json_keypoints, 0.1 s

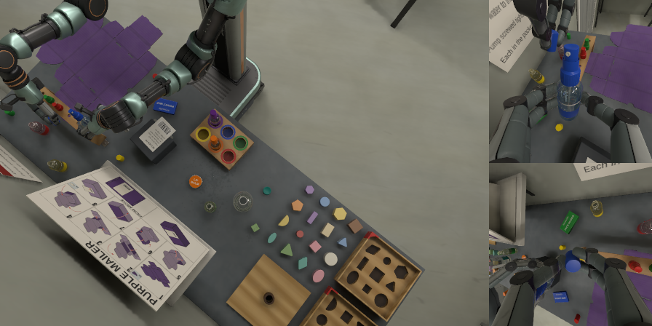R 661 -33 255, 23 43 -87, 13 -90 -41, 9, tips 0 -14 144, 12 11 146, -12 15 146. L 599 45 226, 31 -61 -73, -94 -30 -15, 29, tips 0 22 144, 12 -25 147, -12 -24 146. Base. Camera 534 630 1303, -13 -10 -99, -63 78 0
{"right": {"points": [633.0, -84.0, 360.3, 658.9, -19.7, 261.3, 662.7, -46.3, 249.4], "thumb": [0.0, -13.5, 144.0], "index": [11.5, 10.9, 145.9], "middle": [-11.5, 15.0, 145.8]}, "left": {"points": [562.2, 118.8, 313.1, 576.3, 37.7, 222.4, 622.4, 52.4, 229.7], "thumb": [0.0, 21.5, 143.6], "index": [11.5, -25.0, 147.0], "middle": [-11.5, -24.1, 146.4]}, "base": [0.0, 0.0, 0.000]}

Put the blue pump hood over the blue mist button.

{"right": {"points": [634.6, -84.0, 359.7, 661.1, -23.8, 258.8, 663.8, -42.3, 250.5], "thumb": [0.0, 13.4, 128.8], "index": [11.5, -9.3, 136.3], "middle": [-11.5, -9.8, 132.9]}, "left": {"points": [563.2, 119.5, 312.8, 584.2, 40.6, 223.2, 616.7, 51.0, 228.3], "thumb": [0.0, -6.9, 130.4], "index": [11.5, 0.8, 136.5], "middle": [-11.5, 0.5, 136.6]}, "base": [-53.3, 21.6, -0.002]}
